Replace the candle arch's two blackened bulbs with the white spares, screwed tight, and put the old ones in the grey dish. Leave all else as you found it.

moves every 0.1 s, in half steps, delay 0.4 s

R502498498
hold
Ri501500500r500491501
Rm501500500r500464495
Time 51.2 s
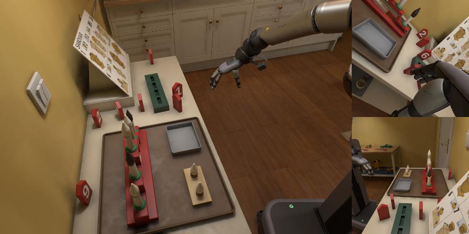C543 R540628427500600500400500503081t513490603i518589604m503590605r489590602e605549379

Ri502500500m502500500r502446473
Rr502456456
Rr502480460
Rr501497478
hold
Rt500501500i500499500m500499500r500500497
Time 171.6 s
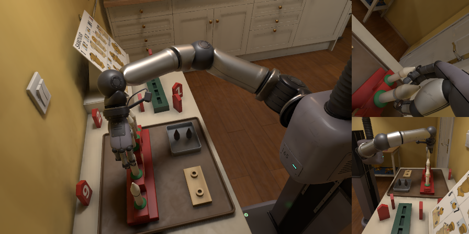C543 R462622344500600501519501402029t513518605i520560605m505560605r492534555e514586410

hold
hold
Rt500505500i500496500m500496500
hold
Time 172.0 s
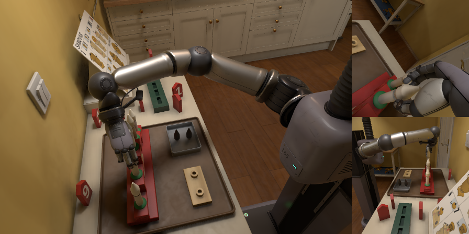C543 R462622343500600500536500407029t513518605i520560605m505560605r492534555e512587405

R500498498500502502500t500505500i500496500m500496500
R500500498500504502500t500505500i500496500m500496500
R502500498500510502500t500499500i500496500m500496500
R502502498500518500500i500496500m500496500
R502502498500536500500i500501500m500498500
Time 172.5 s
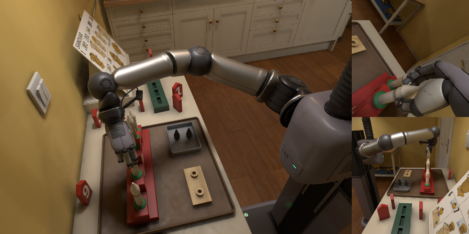C543 R462622343500600500536500407022t513522605i520557605m505557605r492534555e512587405

R502504500500554500500t500508498i499499499
R502504502500582500500t501513497i499496499m500497498r500500498
R504502502500604500500t501514497i499494499m500496498e545470568
R504500500500626500500t501509498i499495499r500500497
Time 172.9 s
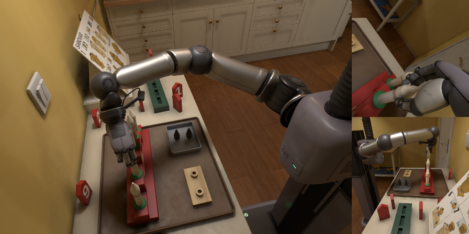C543 R462622343500600500530500405019t513522605i520554605m505553605r492534555e512587406

R506500500498638500500t501509498i499494498
R506500498498642502500t502510497i499493498m500494498r500500498
R506500498496642502500t502512496i499492497m500493497r500500498
R506500496498644502500i499492498r500500498
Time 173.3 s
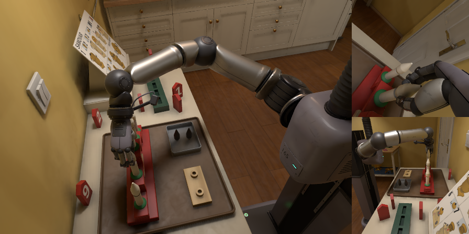C543 R462623344500600501488501401016t512526604i520555605m505554605r492534554e517584414

R504500496498646502500r500500498e547386396
R504500498500650502500m500494498r500500498
R502500498500652504500e525428358
R502500498502652504500t504513497r500501498
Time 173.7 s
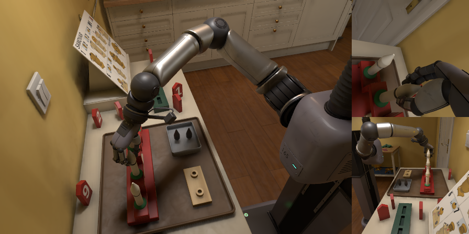C543 R463623344500600501425501434016t511525604i520554605m505554605r492534551e525572417

R502500496502652504500
R502500496502652502500
R502500496502650502500
R502500496502644502500t503513496r500501499
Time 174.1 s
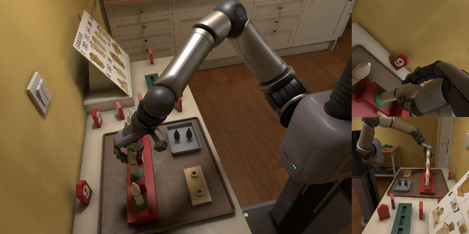C543 R463623344501600500400501506016t511526604i520554605m505554605r492534549e532556401

R502500496502634502500e461560400
R502500496502612500500
R502500498500586500500
R502500498500556500500
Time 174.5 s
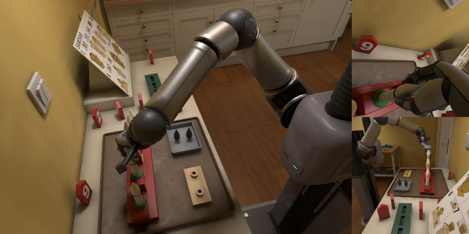C543 R463623344500600500434500575016t512525604i520554605m505553605r492535548e531554378

hold
hold
hold
hold
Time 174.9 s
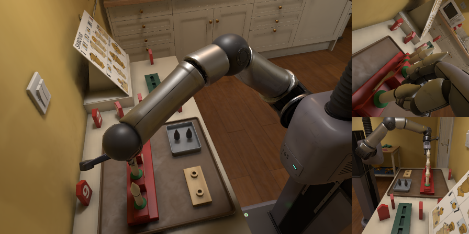C543 R463623343499600500487500599016t512525604i520554605m505553605r492536547e526562365

hold
hold
hold
R502500500
hold
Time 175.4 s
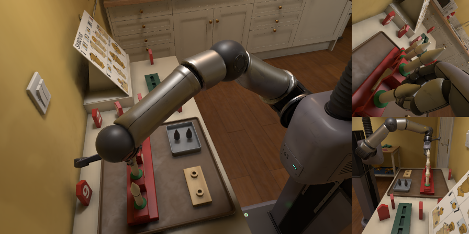C543 R463623343499600500495500600016t513525604i520554605m505553605r492536547e524565363

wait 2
R500500500500494500500t502508498i499496499m500497499
R500500500500484500500t500501500i500499500m500499500
R502500500500464500500t500499500i500501500m500501500
R502500498500440500500t500498500i500503500m500503500
R502500498500408500500t500497500i500504500m500504500e532448554
R502498498500382500500t500495500i500505500m500506500r500499502
R504496498502364500500r500499504e537444602
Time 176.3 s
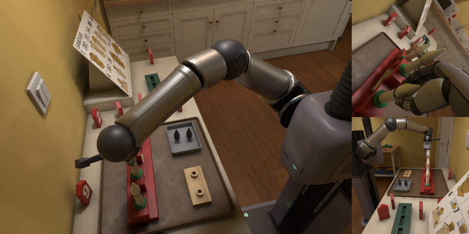C543 R463623343499600500491500600018t513524605i520554605m505553605r492536547e525564363

R506494498500356500500r500498506
R506494498500352500500r500499505
R506494498500350500500r500499504e513498646
R506496498500350500500r500500503
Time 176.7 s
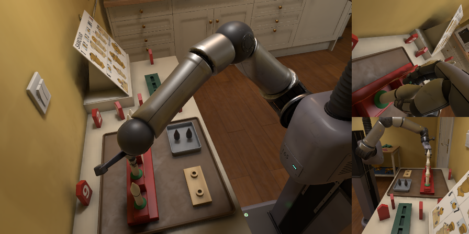C543 R462623343500600500447500585026t513520605i520559605m505558605r492535548e529557370

R504496500500350500500
R502496500500352502500e473582646
R500498502500354502500
R498498502500356502500
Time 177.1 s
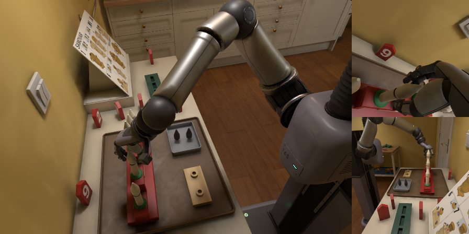C543 R463623344501600500403500523030t513518605i520560605m505560605r492534554e533552388

R496498504500358502500
R496498504498356502500
R498498502498354502500
R500498500496358502500e438578461
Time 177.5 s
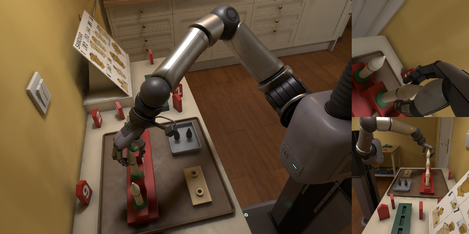C543 R464623343501600501414501448030t513518605i520560605m505560605r492534555e530562411

R500498496496368502500
R502498494496392500500
R502498494498416500500
R504498496498446500500
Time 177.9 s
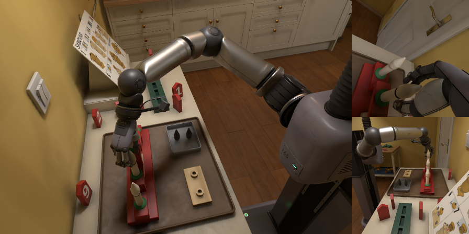C543 R463623344501600502472502404030t513518605i520560605m505560605r492534555e522578417

hold
hold
hold
hold
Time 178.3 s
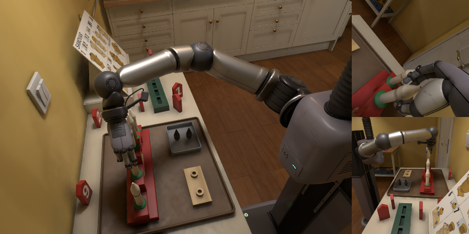C543 R462623344500600500528500404030t513518605i520560605m505560605r492534555e514585408

hold
hold
hold
hold
hold
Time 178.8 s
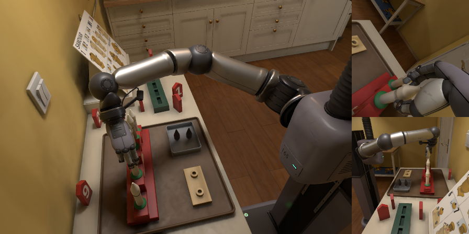C543 R463623344500600500536500407030t513518605i520560605m505560605r492534555e512586405

R502496496t500506500i499494500m500496501
R500496496
Ri500494500m500495500
R500498496502502500500t500505500i500494500m500494500
R502500498502510500500t499500500i500494500m500494500
R502502498500518500500t500499500i500499500m500495500
R502504500500536500500t500506499i500497499m500499499
R502504502500556502500t501513497i499496498m500497498r500500498
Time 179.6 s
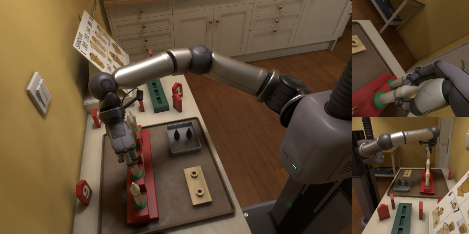C543 R462622343500600500536500407021t513523605i520555606m505556606r492534555e512586405

R502504502500582502500t502518495i499493498m500495497e535480564
R502502502500606502500m500493497r500500497
R504502500500624500500t502514496i498492498
R504502500498638500500i498491497r500500498e560428537
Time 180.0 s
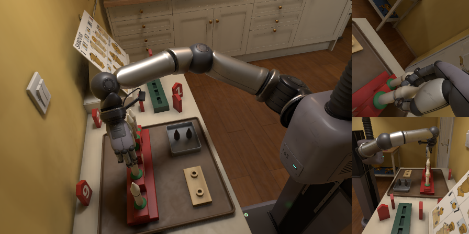C543 R463623343500600500529500404018t513522605i520552606m505553606r492534555e513586407

R504502498498642502500r500500498
R506502498496644502500e564378459
R506502498498644502500r500500498
R506502500498646502500
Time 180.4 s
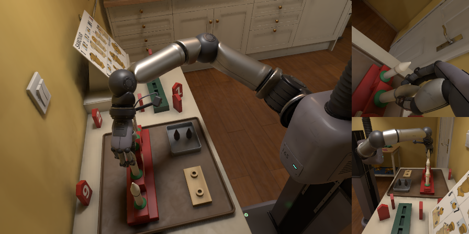C543 R462623344499600502480502402016t513525604i521553606m505554605r492534552e519581416

R504502500500650502500t504514496i499492498r500500498e551396352
R502502500500652504500
R500502500502652504500
R500502498502652504500i498492497r500501499e503488344
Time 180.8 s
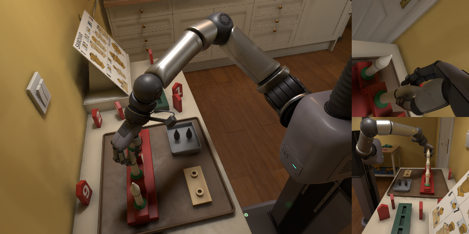C543 R463623343501600501419501442016t511525604i520552605m505554605r492534550e528565413

R502502498502652502500
R504502496502650502500
R504502496502644502500e463554388
R504502496502634500500r500501499
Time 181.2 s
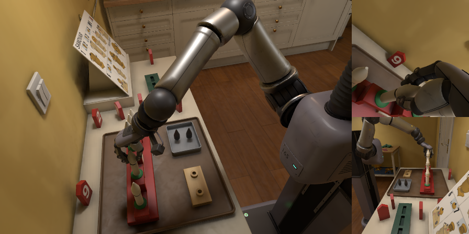C543 R463623343501600500401501515016t512525604i521553606m505554605r492534549e535551391

R504502496502612500500
R504502498502588500500
R506500498502556500500
R506500498500532498500
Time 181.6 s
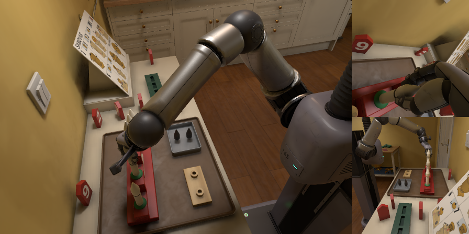C543 R462623343499600500441500581016t514525605i520553605m505553605r492535548e532554370

R504500498500514498500
hold
hold
hold
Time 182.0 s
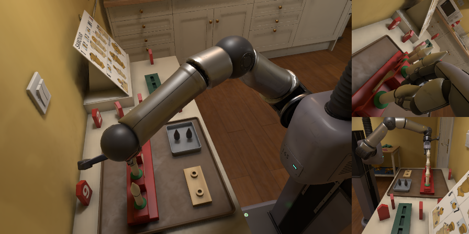C543 R462623343499600501489499599016t513525605i520552605m505553605r492536547e527562361

R504500498500494500500t501512497i499493498m500495498
R504500498500484500500t500504499i499497499m500498499
R504500496500462500500t500499500i500501500m500501500
R504500496500440500500t500498500i500502500m500502500e524462530
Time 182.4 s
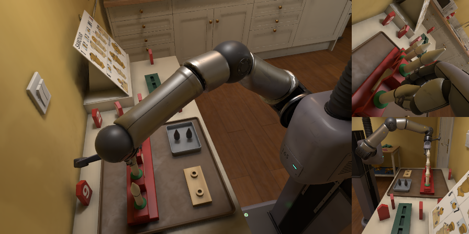C543 R462623343500600500495500600016t514525605i520553605m505553605r492536547e526564360

R504500496500408500500t500497500i500503500m500503500
R504498498500382500500t500496500i500503500m500504500
R504496498500364500500t499495500i499506500m500506500r500499503e543438598
R506494498500354500500i499504500r500498505
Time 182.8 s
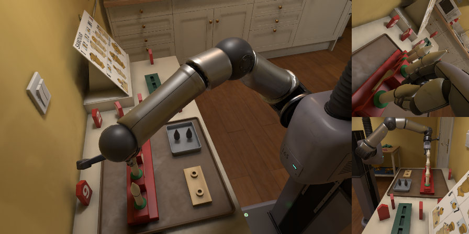C543 R463623343500600500485500599018t514523605i521554606m505554605r492536547e527562361

R506494498500352500500t499498500r500498507e523470634
R506494498500350500500
R504496498500350500500r500500503
R504496498500350500500m500499500r500500502e477552662
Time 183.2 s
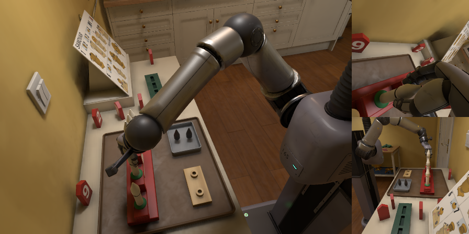C543 R463623343500600500432500573028t514519605i520559606m505559605r492535548e533554370

R502498500500352502500
R500498502500354502500
R498498504500358502500
R496498504500358502500
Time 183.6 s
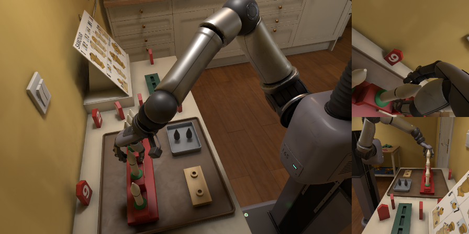C543 R463623343501600500400501503031t513518605i520560606m505561605r492534554e535551391

R496498504500356502500
R496498502498354502500
R498498500496358500500e436584463
R500498498496368500500
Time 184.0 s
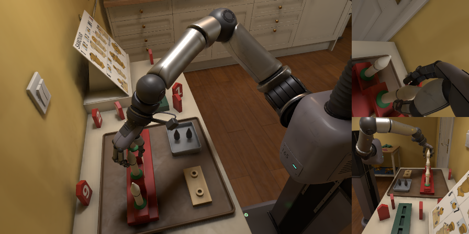C543 R464623343501600501425502433030t513518605i520560606m505560605r492534555e529564413

R502498496496390500500
R504498494496416500500
R504498496498446500500
hold
